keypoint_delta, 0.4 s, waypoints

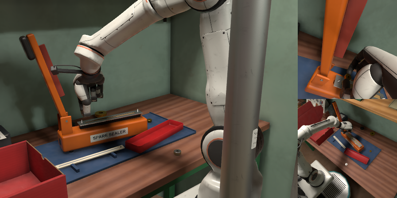R -240 379 1017, -1 100 4, -33 -4 94, 6, tips 24 47 154, 25 85 156, 9 64 89, -15 61 79, -31 60 72. Camera 507, 0 30 95, 100 1 0

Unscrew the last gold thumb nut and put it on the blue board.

R568497561499499506502500493t501509496i501493497m500500500r500501500l501499500
